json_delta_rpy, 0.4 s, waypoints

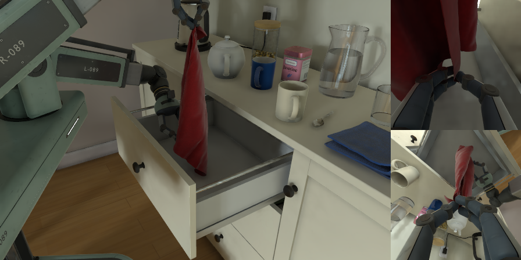R 467 281 1077, 21 22 -95, -95 29 -14, 0, tips 0 -4 146, 12 7 148, -12 11 146. L 414 309 716, 31 -77 -56, -93 -38 0, 0, tips 0 8 146, 12 -5 147, -12 -5 147. Camera 436 -549 1225, 3 87 -50, 100 -4 0

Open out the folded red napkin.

{"right": {"position": {"x": 0.0, "y": 0.1, "z": 0.1}, "thumb": {"thumb_x": 0.0, "thumb_y": 6.0, "thumb_z": -2.6}, "index": {"index_x": 0.0, "index_y": -6.5, "index_z": -2.7}, "middle": {"middle_x": 0.0, "middle_y": -1.8, "middle_z": -0.4}}, "left": {"thumb": {"thumb_x": 0.0, "thumb_y": -7.4, "thumb_z": -2.1}, "index": {"index_x": 0.0, "index_y": 6.7, "index_z": -1.7}, "middle": {"middle_x": 0.0, "middle_y": 6.4, "middle_z": -1.6}}}
